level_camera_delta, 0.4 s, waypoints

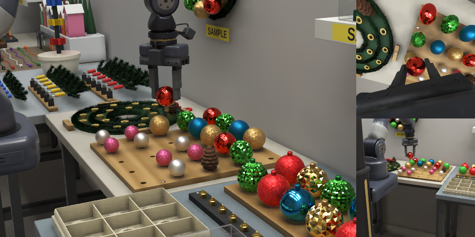R -42 318 1391, 0 100 0, 87 0 -49, 49. Base. Camera 423, -1 26 96, 100 4 0

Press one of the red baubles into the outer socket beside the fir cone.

R483512628500500500497 B500500500
